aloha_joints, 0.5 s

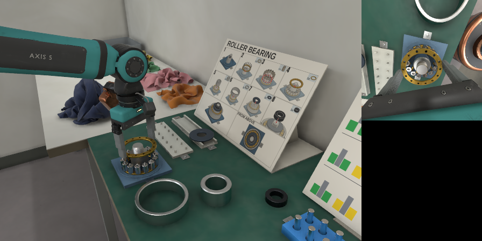R joints 15 2 106 0 72 -104, 643 -153 79, 0 1 -100, -100 1 0, 99. Camera 194 -679 486, 69 57 -45, 61 -79 -6
[0.259, 0.033, 1.855, 0.005, 1.255, -1.820, 0.90]

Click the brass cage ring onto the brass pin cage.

[0.255, 0.035, 1.873, -0.002, 1.232, -1.823, 0.82]
